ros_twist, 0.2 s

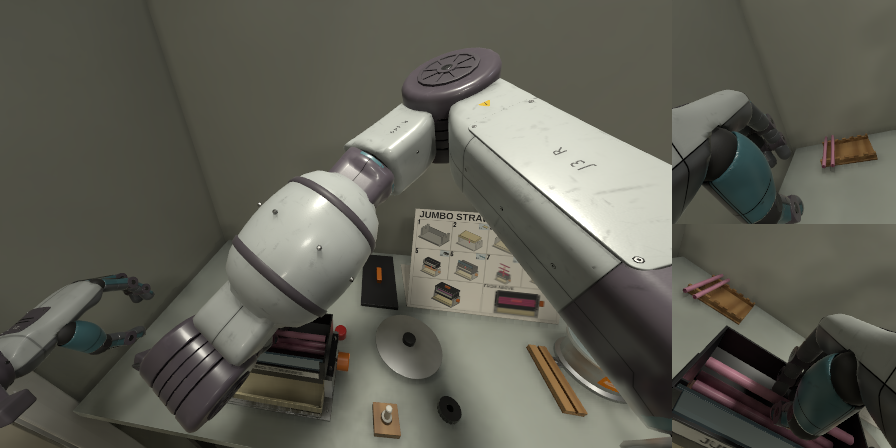R 536 27 140, 18 -11 -98, 89 -41 21, 7, tips 21 44 153, 30 71 155, 6 72 154. L 598 274 208, 48 -30 -82, -86 1 -51, 46, tips 21 -24 153, 30 -91 155, 6 -91 154. Base. Camera 230 -24 588, 81 -23 -54, -27 -96 0

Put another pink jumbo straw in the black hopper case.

right_twist: {linear: {x: -0.001, y: -0.002, z: -0.020}, angular: {x: 0.00, y: 0.00, z: 0.00}}
right_gripper: {position: 0.000}
right_thumb: {thumb_x: 0.000, thumb_y: 0.000, thumb_z: 0.000}
right_index: {index_x: 0.000, index_y: 0.000, index_z: 0.000}
right_middle: {middle_x: 0.000, middle_y: 0.000, middle_z: 0.000}
left_twist: {linear: {x: 0.000, y: 0.000, z: 0.000}, angular: {x: 0.00, y: 0.00, z: 0.00}}
left_gripper: {position: 0.047}
left_thumb: {thumb_x: 0.000, thumb_y: 0.000, thumb_z: 0.000}
left_index: {index_x: 0.000, index_y: 0.000, index_z: 0.000}
left_middle: {middle_x: 0.000, middle_y: 0.000, middle_z: 0.000}
cmd_vel: {linear: {x: 0.000, y: 0.000}, angular: {z: 0.00}}
